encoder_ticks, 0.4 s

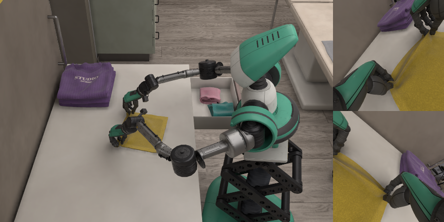R joints 77 22 -65 75 39 -66 40, 680 -50 828, 5 0 -100, 98 18 5, 1, tips 15 36 125, 21 51 125, 9 53 127, -13 47 121, -28 49 110. L joints 91 42 -89 84 62 -51 37, 661 158 818, 1 -1 -100, -97 24 -1, 0, tips 14 -39 125, 22 -53 126, 1 -51 125, -12 -47 121, -27 -49 110. Torso joints 183. Base. Camera 134 1310 2139, 19 -72 -67, -97 -26 1
2920,2293,1308,2902,2492,1296,2498,1,15,36,125,21,51,125,9,53,127,-13,47,121,-28,49,110,3088,2528,1034,3002,2749,1468,2470,0,14,-39,125,22,-53,126,1,-51,125,-12,-47,121,-27,-49,110,183,0,0,2048

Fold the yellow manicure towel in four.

2921,2309,1313,2934,2489,1287,2502,0,21,78,101,18,28,113,5,38,119,-13,47,121,-28,49,110,3091,2545,1040,3034,2723,1463,2505,0,21,-83,100,19,-26,113,5,-39,119,-12,-47,121,-27,-49,110,183,0,0,2048
